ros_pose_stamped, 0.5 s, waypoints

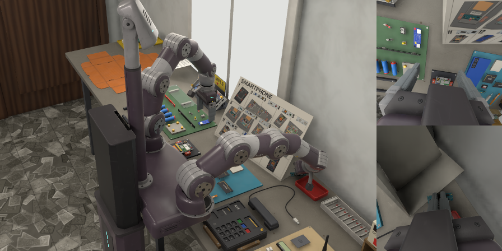R 627 -68 15, 19 60 -78, 94 -34 -3, 8. L 407 348 135, 0 0 -100, 0 -100 0, 94. Base. Camera -520 -1237 1354, 38 72 -58, 89 -47 0
right_pose: {position: {x: 0.6266, y: -0.0683, z: 0.0152}, orientation: {x: -0.775, y: -0.537, z: -0.264, w: 0.201}}
right_gripper: {position: 0.0078}
left_pose: {position: {x: 0.4069, y: 0.3480, z: 0.1346}, orientation: {x: -1.000, y: 0.000, z: 0.001, w: 0.000}}
left_gripper: {position: 0.0940}
base: {forward: 0.0000, left: 0.0000, turn_left: 0.000}

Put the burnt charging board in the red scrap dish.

right_pose: {position: {x: 0.6233, y: -0.0794, z: 0.0482}, orientation: {x: -0.782, y: -0.529, z: -0.265, w: 0.198}}
right_gripper: {position: 0.0055}
left_pose: {position: {x: 0.4069, y: 0.3481, z: 0.1345}, orientation: {x: -1.000, y: 0.000, z: 0.001, w: 0.001}}
